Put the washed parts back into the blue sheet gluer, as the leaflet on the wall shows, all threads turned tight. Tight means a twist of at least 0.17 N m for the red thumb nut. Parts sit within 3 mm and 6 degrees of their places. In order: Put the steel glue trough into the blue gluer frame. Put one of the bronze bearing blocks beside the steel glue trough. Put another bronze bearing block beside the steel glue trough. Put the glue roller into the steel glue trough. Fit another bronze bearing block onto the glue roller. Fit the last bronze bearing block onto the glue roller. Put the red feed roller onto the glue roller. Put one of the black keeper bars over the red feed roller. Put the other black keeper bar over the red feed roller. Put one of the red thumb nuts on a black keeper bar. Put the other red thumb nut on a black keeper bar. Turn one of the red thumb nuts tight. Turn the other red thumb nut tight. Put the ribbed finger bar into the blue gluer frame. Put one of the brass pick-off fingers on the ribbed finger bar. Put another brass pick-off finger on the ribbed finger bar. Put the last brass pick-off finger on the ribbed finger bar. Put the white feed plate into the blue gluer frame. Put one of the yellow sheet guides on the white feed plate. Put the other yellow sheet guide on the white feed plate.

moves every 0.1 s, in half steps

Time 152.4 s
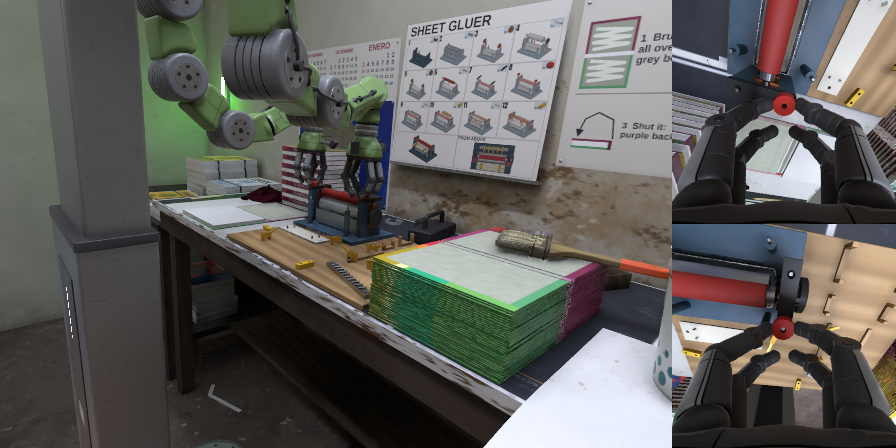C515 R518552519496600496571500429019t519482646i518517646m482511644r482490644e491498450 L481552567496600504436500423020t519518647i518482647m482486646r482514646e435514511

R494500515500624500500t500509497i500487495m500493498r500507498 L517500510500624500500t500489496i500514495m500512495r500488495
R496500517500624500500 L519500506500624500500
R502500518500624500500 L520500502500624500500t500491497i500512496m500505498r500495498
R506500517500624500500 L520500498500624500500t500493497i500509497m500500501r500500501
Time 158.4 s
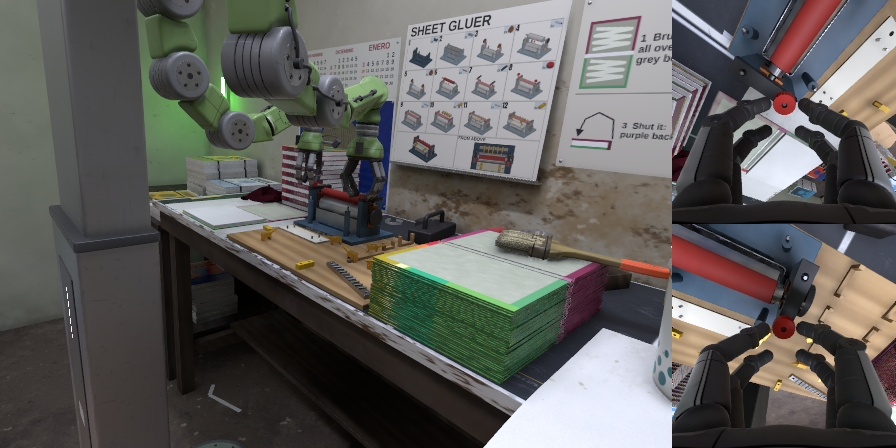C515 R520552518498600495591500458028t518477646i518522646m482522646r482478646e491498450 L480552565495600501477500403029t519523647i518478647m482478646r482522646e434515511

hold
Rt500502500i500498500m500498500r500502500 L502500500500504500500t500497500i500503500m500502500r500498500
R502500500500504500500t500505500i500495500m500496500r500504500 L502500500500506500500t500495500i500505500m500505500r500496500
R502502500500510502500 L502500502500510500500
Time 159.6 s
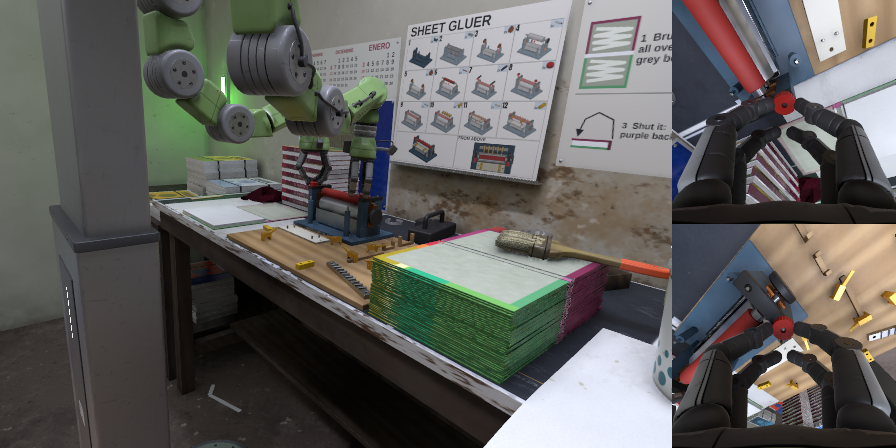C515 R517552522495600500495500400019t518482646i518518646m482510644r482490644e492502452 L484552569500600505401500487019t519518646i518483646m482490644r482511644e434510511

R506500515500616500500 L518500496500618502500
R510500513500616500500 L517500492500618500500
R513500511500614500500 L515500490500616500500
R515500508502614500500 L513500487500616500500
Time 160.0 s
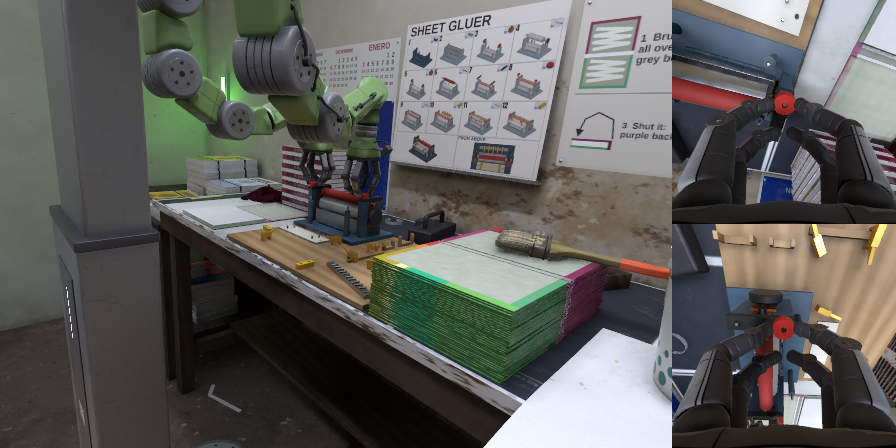C515 R519552525497600504424500435019t518482646i518518646m482510644r482490644e492505453 L487552567503600504424500564019t519518646i518483646m482490644r482511644e434508510

R517500506502616500500 L510500485500618500500
R518500502500616500500 L508500483500618500500
R518500500500616500500 L504500483500618500500e494478497
R518500496500614500500 L500500484500618500500
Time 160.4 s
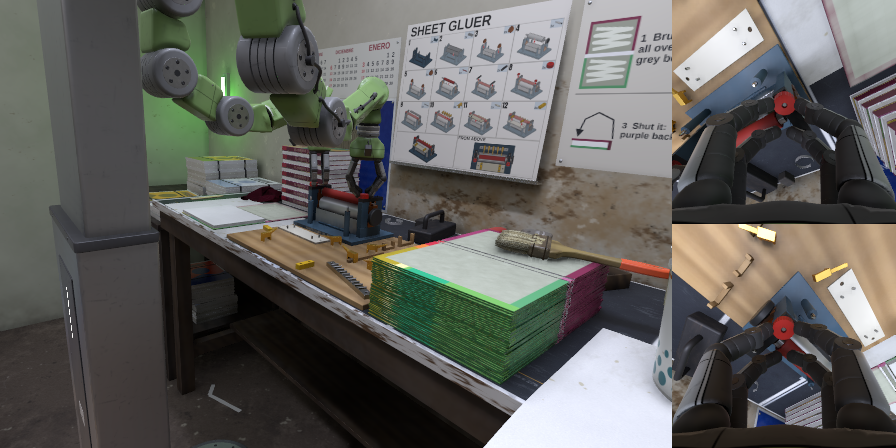C515 R522552526501600505401500511019t518482646i518518647m482510644r482490644e493507454 L489552564505600500496500600019t519518646i518483646m482490644r482511644e434505509

R517500492500614500500 L496500484500616500500
R517500490500616502500 L494500485500616500500
R515500488500616500500 L492500487500618502500
R510500485500616500500 L489500489500618502500
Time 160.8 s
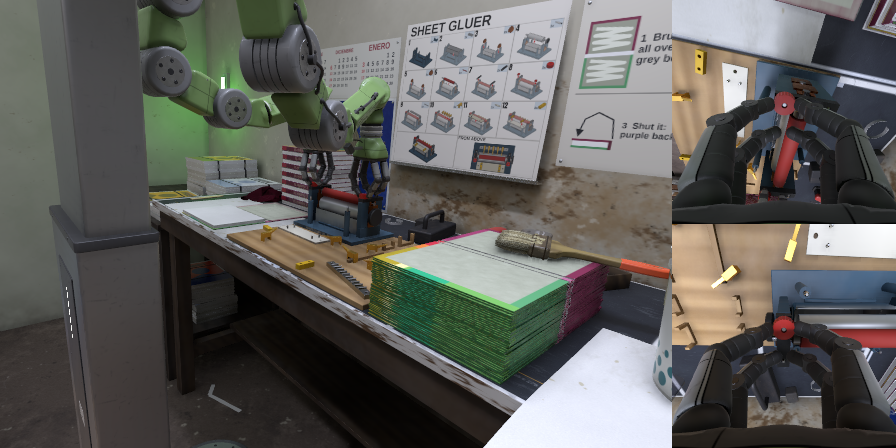C515 R525552524504600503439500579020t518482646i518518647m482510644r482490644e493509454 L487552561504600496571500571019t519518646i518482646m482490644r482511644e433501508

R508500483500616500500 L487500491500618500500
R506500483500616502500 L485500496500618500500
R506502483500616500500 L486502498500620500500
R500502484500616500500 L486502500500618500500
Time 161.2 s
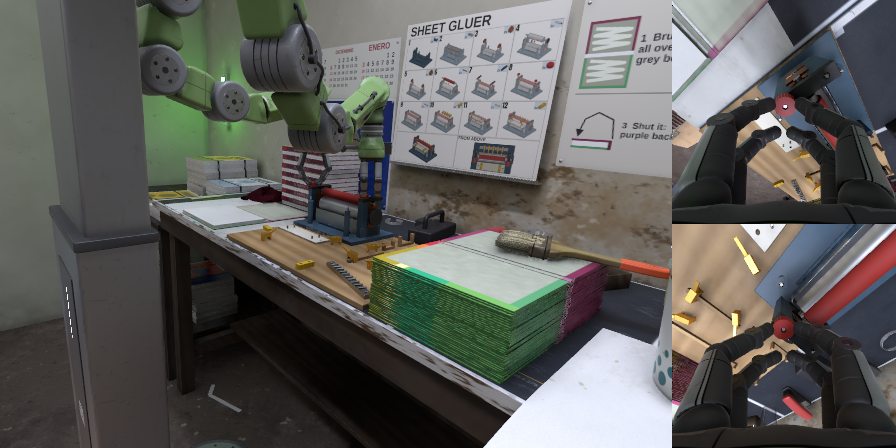C515 R526552521505600500516499599019t518482646i518517647m482510644r482490644e493510453 L484552560500600495600500495019t519518646i518483646m482490644r482511644e432497508

R494502483500616500500 L486502500498618500500
R490502485500614502500 L487500506500618500500
R491502489500606502500 L491500509500610500500
R495502492498570500500t501504499i499490497 L497500506500572502500
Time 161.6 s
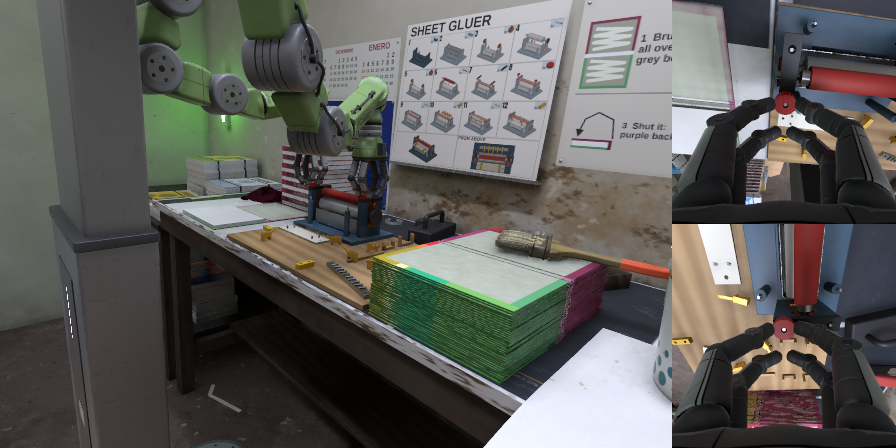C515 R524552518503600497581500558019t518483646i518518647m482510644r482490644e493511453 L481552561497600497566500425020t520519647i518483646m482490644r482511644e431493507

R500502496498530500500 L500502502500530502500
hold
Lt499494498i501506498m500499500r500501500
L500500498500500500500t499496499i501504499m500497501r500503501
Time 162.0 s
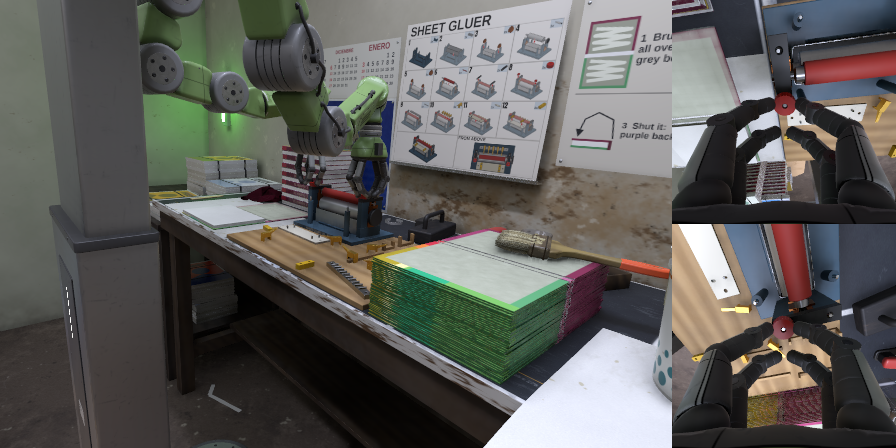C515 R524552518502600495588500547019t518482646i518517647m482510644r482490644e493511453 L481552562495600498555501417020t519519647i518483646m482489644r482511644e431493507

Li501504499
R502500498500498500500t500503499i500496499 Lt500498499i500502499m500499500r500501500
R504500498500494500500t500501500i500500501 L502502498500498500500t501500500i500501500m500502500r500498500
R506498501500468498500t500499500i500501500m500501500r500499500 L504500498500492500500t501501500i500499500m500501499r500499499
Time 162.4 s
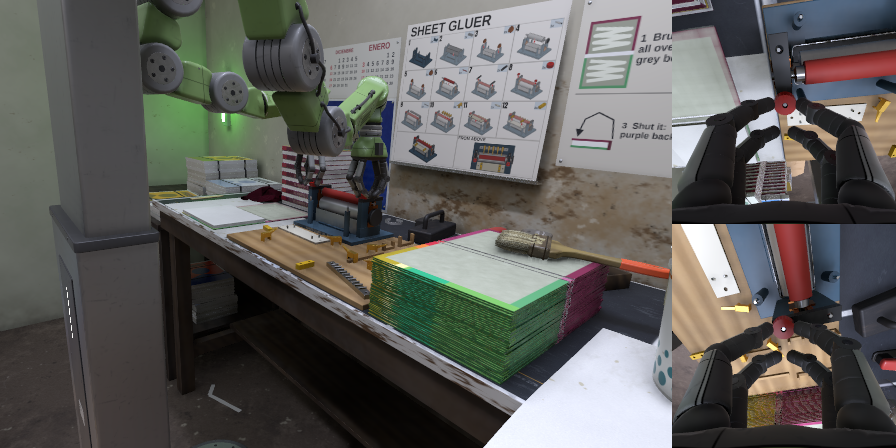C515 R524552518503600496586500551021t518482647i518518647m482510644r482490644e493511453 L481552562496600498556500417022t519520647i518482647m482488645r482512644e431493507

R509496505496432496500t500498500i500501500m500502500r500498500 L504500496502484498500t500501500i500498500m500499500r500501500
R511494511495400494500t500497500i500502499m500503500r500497500 L504500496502478498500t500502500i500498500m500498500r500502500
R510496513495386492500t500497500i500503499m500504500r500496500 L504502496504476498500t500503500i500497500m500497500r500503500
R506498513497380492500 L506500495504474496500m500497500r500503500
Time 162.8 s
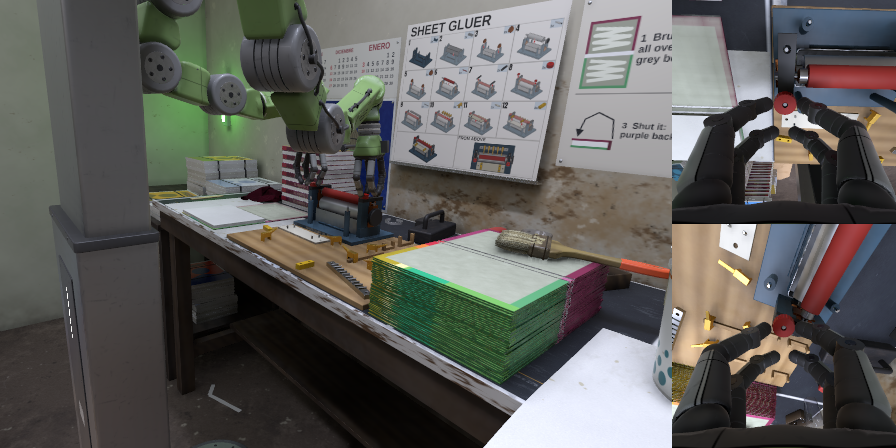C515 R526551520510599497533500594026t518478647i518521646m482513644r482487644e492510454 L481552561498600499568501426027t519522647i518479647m482487644r482514644e430494506

R502498516499380492500m500503501r500497501 L506502495504474496500t500501500m500494501r500505501
R500500514501380492500m500506501r500495502 L504500498502474498500t499500500m500493502r500506502
R498500514501378494500m500506502r500494502 L506500497502472500500m500494502r500506502
R495502513502378496500m500506501r500494502 L506500497502472500500m500496501
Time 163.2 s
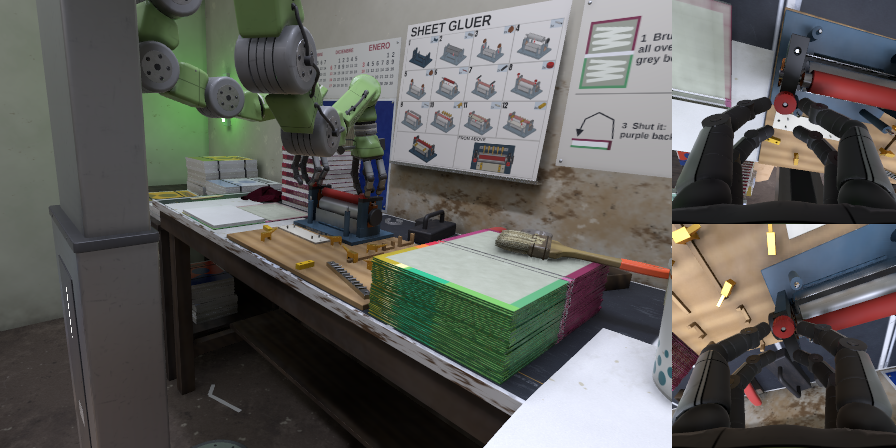C515 R525550524513599508450500587028t518478646i518522646m482519646r482481645e490511451 L482552560500600500581500441029t518523647i518478647m482480646r482520646e429496505

R495500513502380498500m500504501 L506502497500474500500m500497501r500503501
R495506509500404500500r500497501 L506504497500480500500
R498512504500450500500 L504506498
R500512500 L504506500
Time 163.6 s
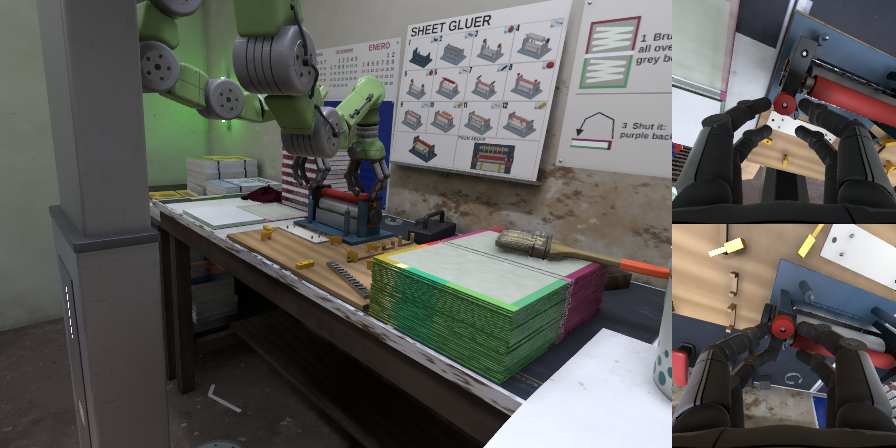C515 R524552526508599514413500549028t518478646i518522646m482522646r482478646e490512449 L482552560500600500587500451029t518523647i518478647m482478647r482522647e429497505

L502504500500500500500
R502504498500500500500
hold
hold
R504500500t500505500i500496500m500496500r500505500 Lt500494500i500505500m500506500r500495500
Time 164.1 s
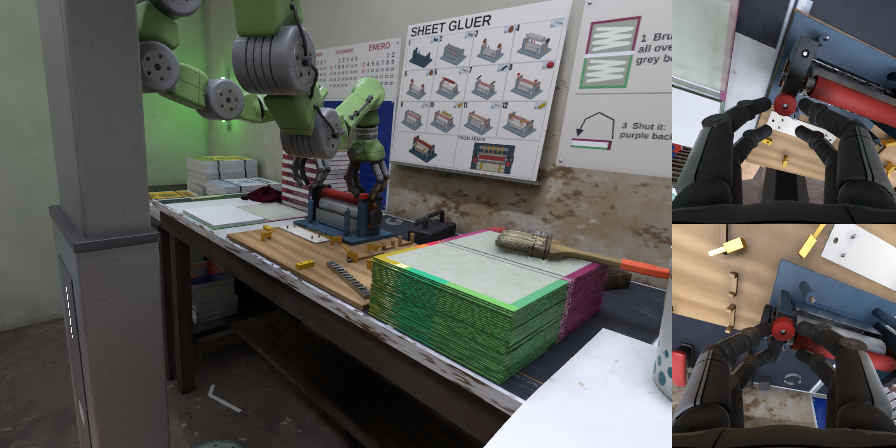C515 R523552525508599514413500549028t518478646i518522646m482522646r482478646e490512448 L482552560500600500587500451029t518523647i518478647m482478647r482522647e429497505

R504500500500502502500
Rt500505500i500496500 L502502500500502500500t500494500i500505500m500506500r500495500
R502502500500502500500t500499500i500499500m500496500r500505500 Lt500499500i500506500m500505500r500495500
Rt500499500i500501500m500496501r500504500 Lt500491496i500512495m500512495r500488495
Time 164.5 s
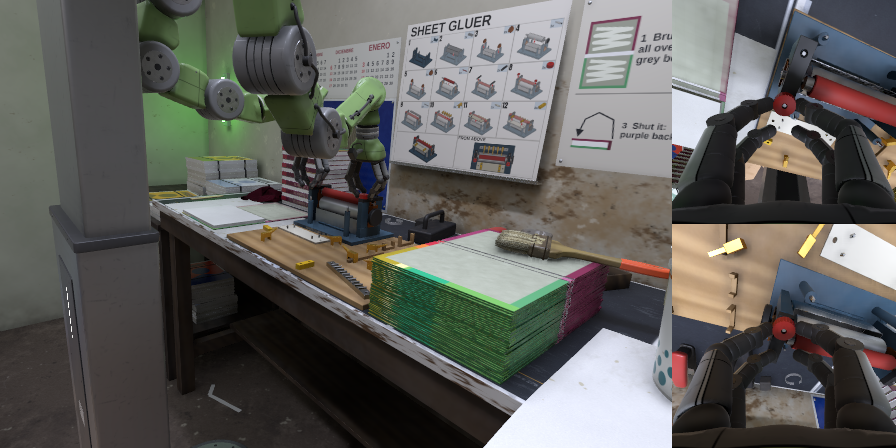C515 R524552525508599514413500550023t518481647i518520647m482518646r482483646e490512448 L482552560500600500586500450021t518519647i518482647m482484647r482517647e429497505

R502502500500504500500 L502502500500504500500t500482492i500525489m500523489r500477489
R504502498500516500500t500506498i500493498m500495498r500505498 L500502502500516500500t500475487i500533481m500530482r500471483
R506502497500530500500t500515494i500480492m500484492r500517492 L498500502500530502500i500532482m500522487r500479487
R506502497500536500500t500523490i500469485m500473485r500527485 L498500502500536502500t500475488i500533482m500521488r500479488
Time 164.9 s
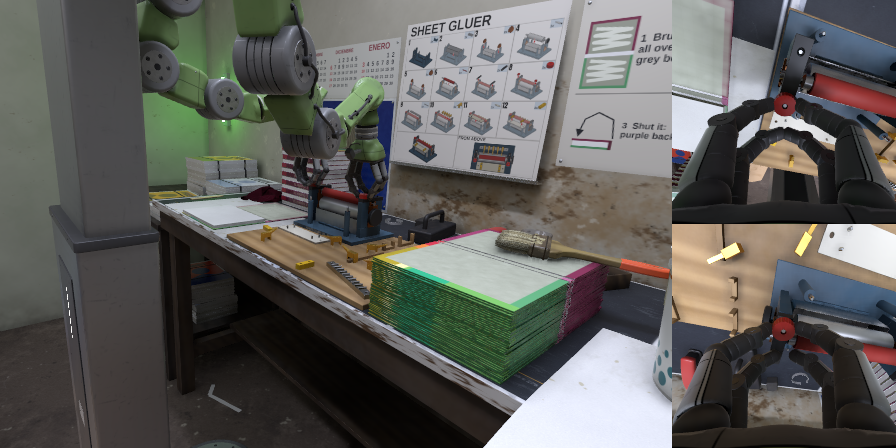C515 R524552525509599513419500559020t518482646i518518646m482511644r482490644e490512449 L482553560500600500581500441017t519517646i518484646m482495642r482506642e429497505

R506500497500538500500t500523489i500468483m500475485r500526485 L498500504500538500500
R506500495500538500500t500521491i500471486m500482491r500518490 L498500504500538500500
R506500495500538500500t500514495i500481493m500491497r500509497 L498500504500538500500
R506500495500538502500t501515494i500479491m500490495r500511495 L498500504500538500500
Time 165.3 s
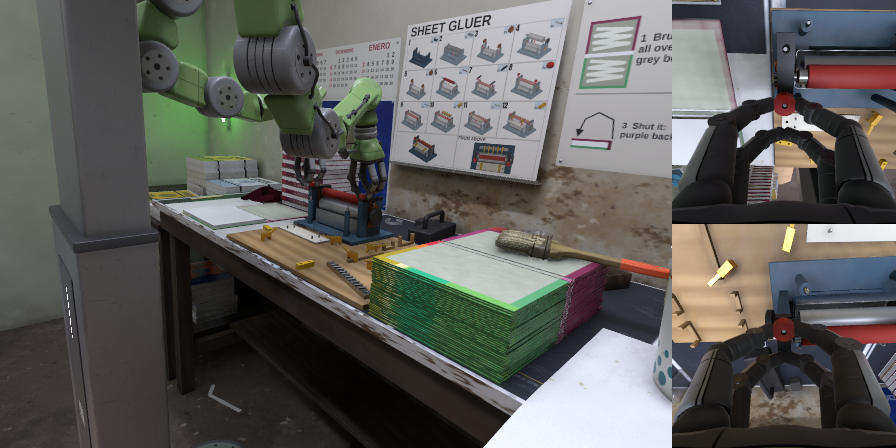C515 R525552524513599510437500578017t517484646i518517645m482506642r482495642e490512449 L481553561500600500563500422017t519517646i518484646m482495642r482505642e429495505

R506500495500538502500t501517493i500476490m500486493r500514493 L498500504500538500500
R506500495500538500500t501520491i500473487m500483491r500517490 L501500506500538500500
R506500495500534500500t501522490i500470485m500480489r500520488 L501500506500536500500
R504500498500522500500t501523489i500468484m500479488r500521487 L500500504500524500500
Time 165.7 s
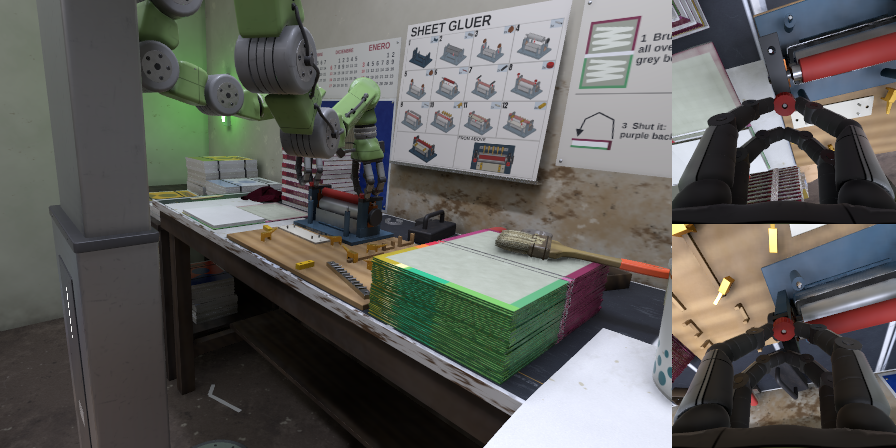C515 R525552523514599507459500591017t517484646i518517645m482506643r482496642e490512450 L480553562500600500541500409017t520517646i518484646m482495642r482505642e429494505

hold
Ri499469484 L504500500
hold
Rt501518492i499476489m500484491r500516491 Lt498481492i501526488m500516491r500484492
Rt500506498i500491498m500494498r500506498 Lt499493498i500509497m500506498r500494498
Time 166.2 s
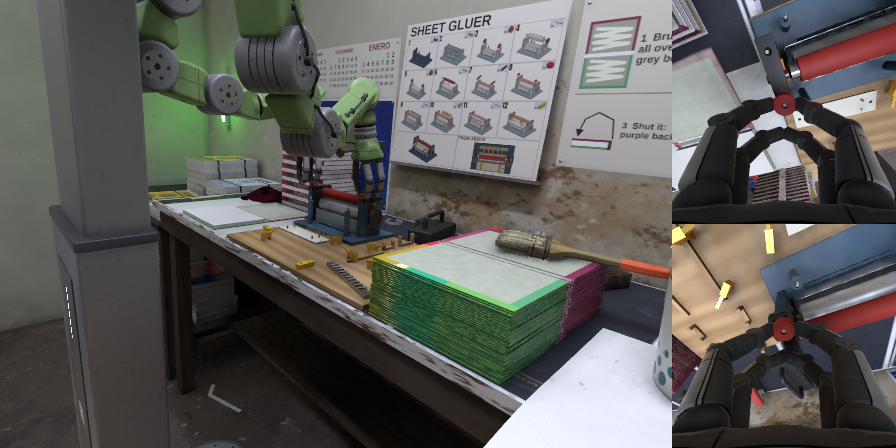C515 R525552523515599506462500593017t517484646i518517646m482506643r482495642e490512450 L480553562500600500538500407018t520517646i518484646m482495642r482506642e429494505

Rt500499500i500501500m500501500r500499500 L502500500500504500500t500501500i500499500m500499500r500501500
Rt500499500i500501500m500501500r500499500 Lt500501500m500499500
Rt500499500i500502500m500501500r500498500 L504500500t500502499i500499499m500499499r500501499
R504500498500502500500t500498500i500502500m500502500r500498500 Lt500502500i500499500m500498500r500502500
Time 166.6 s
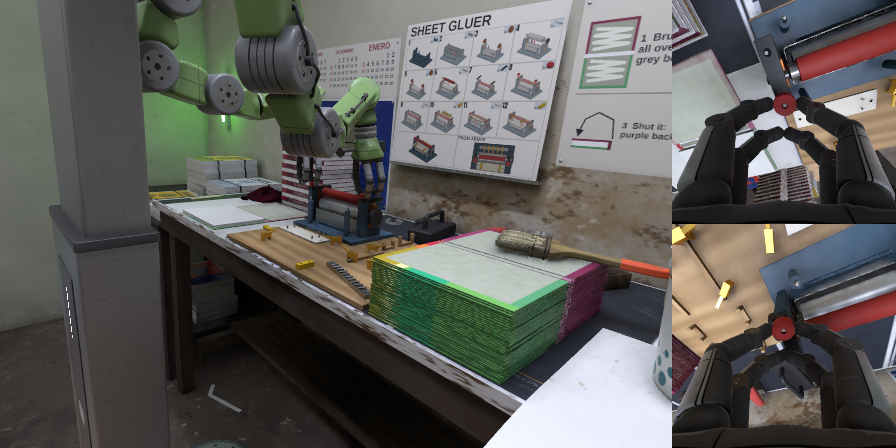C515 R525552523515599506463500593022t517481647i518519646m482508643r482493643e490512450 L480552563500600500536500407023t520520646i518481646m482493643r482508642e429494506

R502500498t501496500i500504500m500507501r500493501 Lt500504500i500496500m500493501r500507501
Rt501495500i500505500m500510502r500489502 Lt499503500i500496500m500489503r500510503
Rt501498500m500511503r500488503 Lt499501500i500497500m500488503r500511503
Ri500501500m500508502r500491502 Lt499500500i500499500r500508503
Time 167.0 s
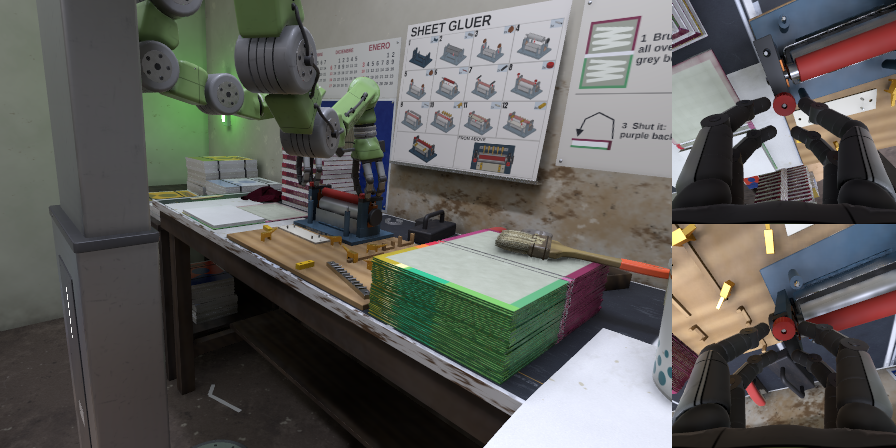C515 R525552523515599506463500593031t518477647i518524646m482518646r482482645e490512450 L480552562500600500536500407029t519523646i518477647m482482645r482518645e429494506

Rm500505502r500494502 Lm500494502r500506502
Rm500503501 Lt499500500
hold
R502502502500492502500r500499500 Lm500499500
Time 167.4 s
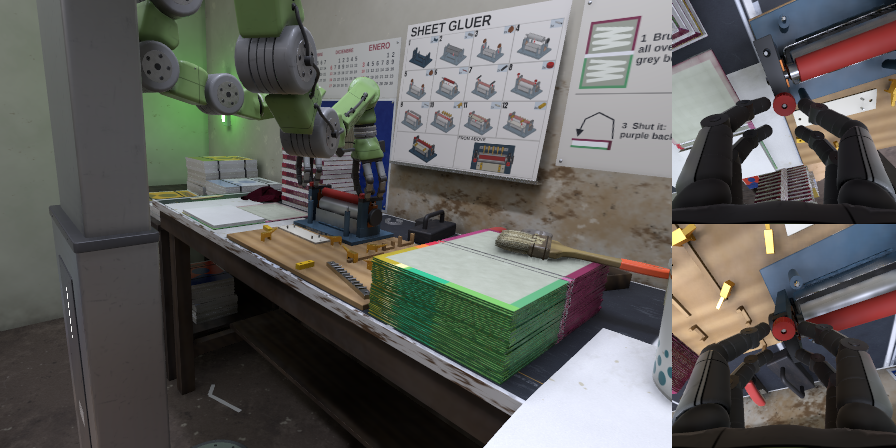C515 R525552523515599506463500593030t518477647i518523646m482522647r482478647e490512450 L480552562500600500536500407029t518523647i518477647m482478647r482522647e429494506

R500502504500464502500m500501500
R499502506500434500500 L502500500
R497502506500416500500
R495502507500418500500
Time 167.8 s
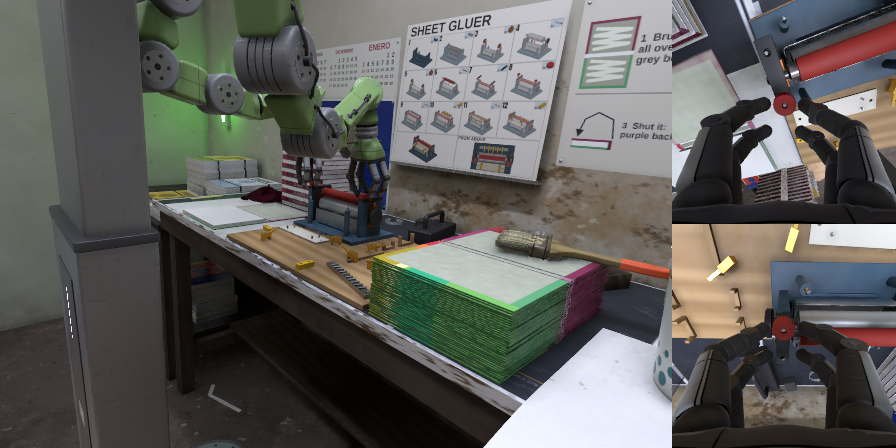C515 R524552525510599512425500567030t518477647i518523646m482522647r482478647e490512449 L480552563500600500536500407029t518523647i518477647m482478647r482522647e429494506

R496502502500446500500
hold
R502502500500496500500
hold
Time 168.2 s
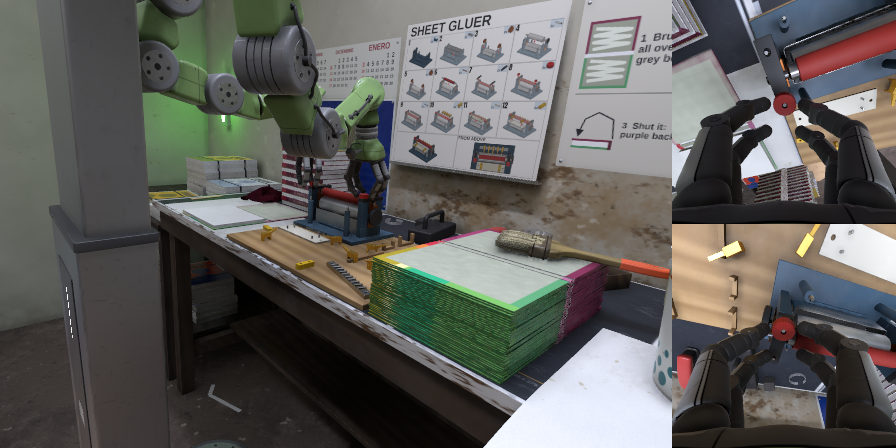C515 R524552525508599513415500553030t518477647i518523646m482522647r482478647e490512449 L480552563500600500536500407029t518523647i518477647m482478647r482522647e429494506

Rt500503500i500498501m500497500r500503500
R504500500t500505500i500493501m500495500r500505500
R504500500500502500500t500505500i500491500m500495500r500505500
Rt500505500i500494500m500494500r500505500
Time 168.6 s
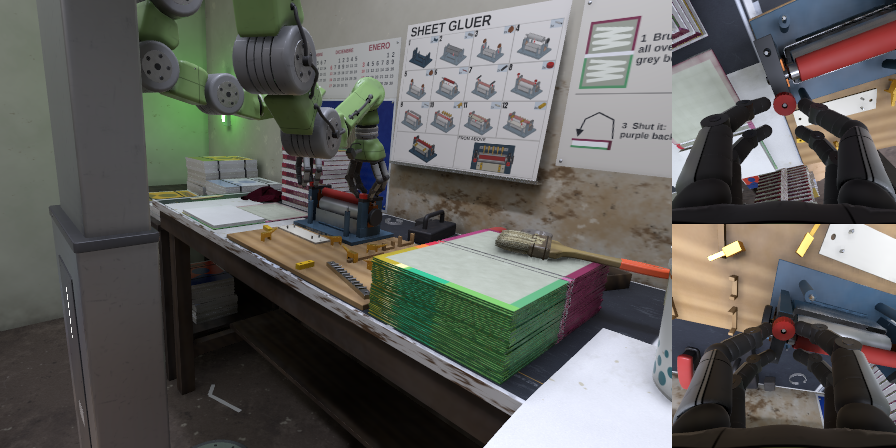C515 R524552525509599513416500554021t518481647i518519647m482518647r482482647e490512449 L480552563500600500536500407029t518523647i518477647m482478647r482522647e429494506

R502502500500502500500t501500500i500499499m500495500r500505500
Rt500510496i500486494m500488495r500512495
R504502500500504502500t500519492i500473488m500478489r500522489
R506502497500518502500t500525488i500465482m500471483r500529483
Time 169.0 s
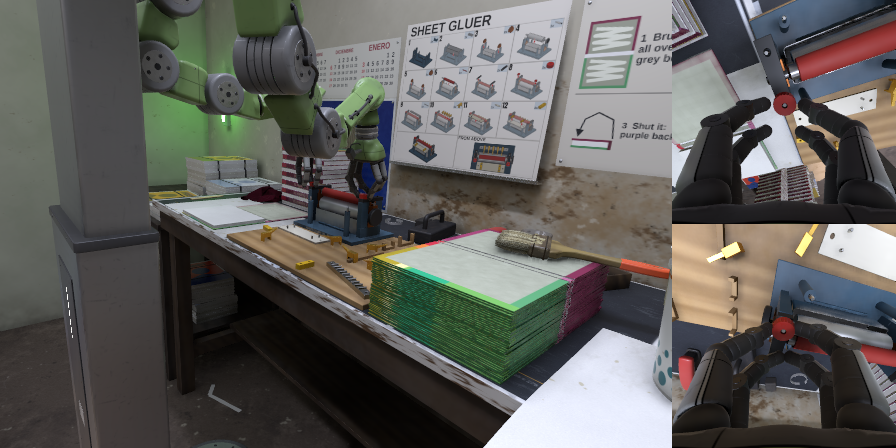C515 R524552525508599513417500556018t518482647i518517646m482506642r482494642e490512449 L480552563500600500536500407029t518523647i518477647m482478647r482522647e429494506

R506500497500532500500m500479487r500521488
R506500497500538500500t501525488i500465482m500479488r500521489
R508500497500540500500r500520489
R510500499502540500500
